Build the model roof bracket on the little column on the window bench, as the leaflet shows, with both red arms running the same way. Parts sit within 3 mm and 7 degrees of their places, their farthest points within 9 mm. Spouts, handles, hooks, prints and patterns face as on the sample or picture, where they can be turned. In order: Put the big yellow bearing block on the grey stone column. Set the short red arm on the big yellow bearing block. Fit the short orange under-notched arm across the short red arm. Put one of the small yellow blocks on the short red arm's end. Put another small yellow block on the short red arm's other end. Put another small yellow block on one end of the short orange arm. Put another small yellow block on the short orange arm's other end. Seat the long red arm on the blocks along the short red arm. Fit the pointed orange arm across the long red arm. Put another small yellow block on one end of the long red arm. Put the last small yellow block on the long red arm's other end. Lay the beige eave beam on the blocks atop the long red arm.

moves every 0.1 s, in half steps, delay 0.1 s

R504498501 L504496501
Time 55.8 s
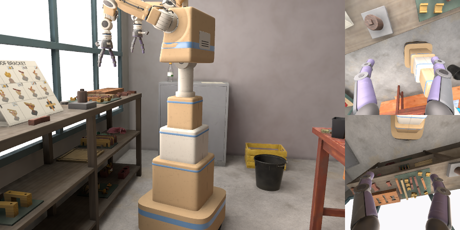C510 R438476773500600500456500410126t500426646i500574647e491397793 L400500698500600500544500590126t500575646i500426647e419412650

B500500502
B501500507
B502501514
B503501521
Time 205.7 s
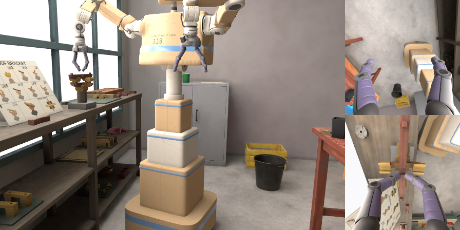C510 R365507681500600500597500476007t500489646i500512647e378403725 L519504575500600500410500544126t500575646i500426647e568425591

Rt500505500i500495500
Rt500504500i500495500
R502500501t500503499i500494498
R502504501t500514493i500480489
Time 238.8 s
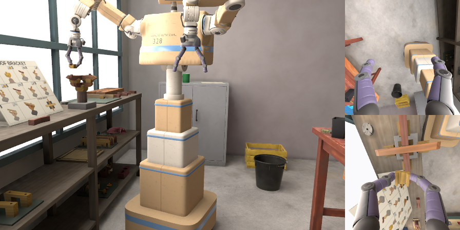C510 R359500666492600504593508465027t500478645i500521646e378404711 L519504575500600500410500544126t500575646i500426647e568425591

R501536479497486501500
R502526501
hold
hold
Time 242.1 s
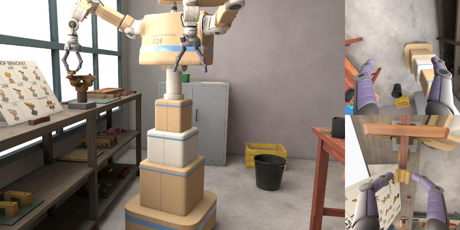C510 R360506658495600500597505478041t500471646i500528646e376410707 L519504575500600500410500544126t500575646i500426647e569425591

hold
hold
hold
R501482517
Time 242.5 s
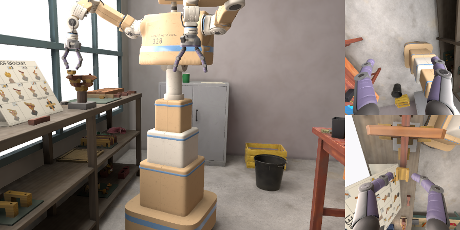C510 R360504658495600500597505478041t500471646i500528646e376409707 L519504575500600500410500544126t500575646i500426647e569425591

R498472539498498499500
R492484574
R487510604501498498500
R486528624501498498500
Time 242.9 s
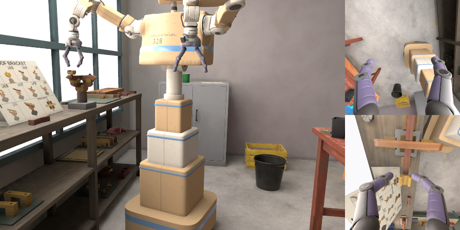C510 R358501669495600499598505479041t500471646i500528646e375408716 L519504575500600500410500544126t500575646i500426647e569425591

R486534627
R487536623500498500500e494552608
R488534614503498499500e507538593
R490532611503498499500e520510575
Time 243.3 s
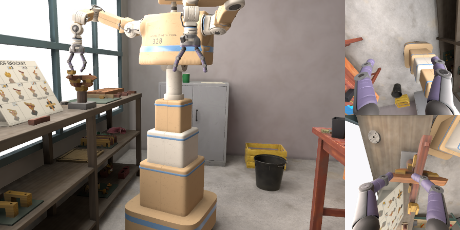C510 R355509694497600498598503481041t500471646i500528646e372418740 L519504576500600500410500544126t500575646i500426647e568425591

R491530613503498499500e531488566
R494532620502498501500e538474558
R500536629503498499500
R509536632503498499500
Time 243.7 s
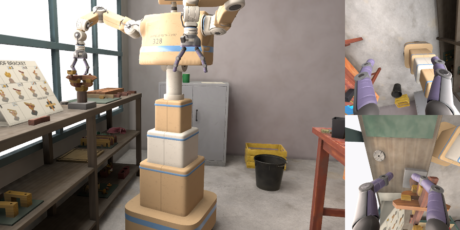C510 R353516717497600499598502483041t500471646i500528646e378417755 L519504575500600500410500544126t500575646i500426647e568425591

R519536629501498498500
R527536627
R533536629
R536536628501498498500
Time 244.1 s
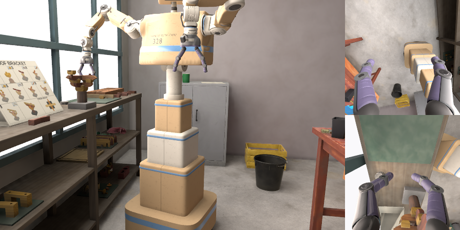C510 R357526746498600499599501484041t500471646i500528646e388412766 L519504575500600500410500544126t500575646i500426647e568425591

R536536628
R535536626501498498500
R537538627
R536542621503498499500
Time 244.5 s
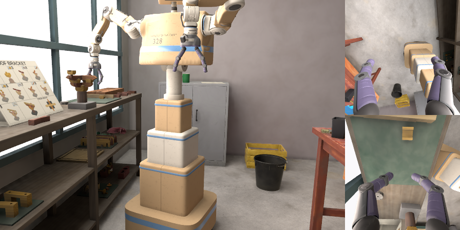C510 R363533769500600499599500486041t500471646i500528646e392413771 L519504575500600500410500544126t500575646i500426647e568425591

R532548612
R525552583501498498500
R513554542500498500500
R506544513
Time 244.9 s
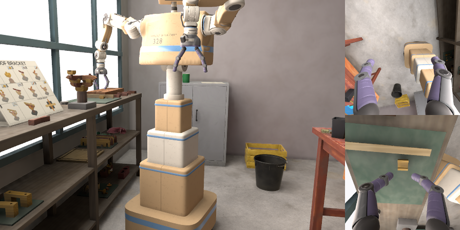C510 R368544789501600499599499487041t500471646i500528646e391421775 L519504576500600500410500544126t500575646i500426647e568425591

R504522501
R504504501
hold
hold
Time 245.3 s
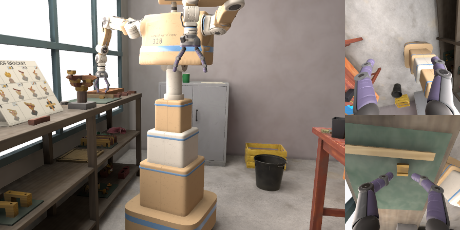C510 R369548789500600499599500487041t500471646i500528646e390427776 L519504575500600500410500544126t500575646i500426647e568425591

R503510499
R503522499e497524505
R503534499
R504538501
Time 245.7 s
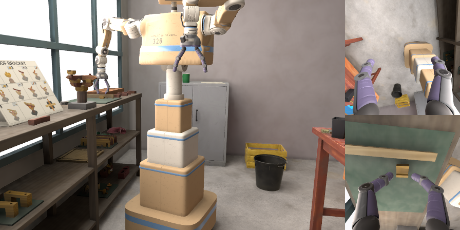C510 R369553789500600499599500487041t500471646i500528646e389431776 L519504575500600500410500544126t500575646i500426647e568425591

R504536501
R503524502
R502512501
hold
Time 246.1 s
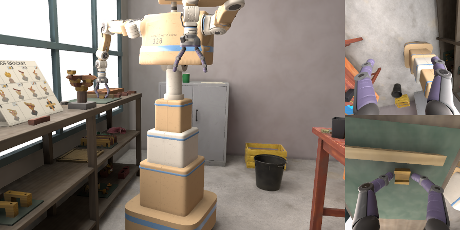C510 R369559789500600499599500487041t500471646i500528646e387436776 L519504575500600500410500544126t500575646i500426647e568425591

hold
hold
Rt500511500i500489501
Rt500508498i500489498
Rt500504500i500497500
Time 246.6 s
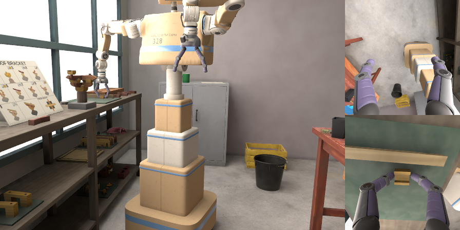C510 R369559789500600499599500487032t500476646i500524647e387436775 L519504575500600500410500544126t500575646i500426647e568425591

Rt500508497i500489496
Rt500521492i500472488
Rt500531485i500457476
R503484499t500532484i500455474
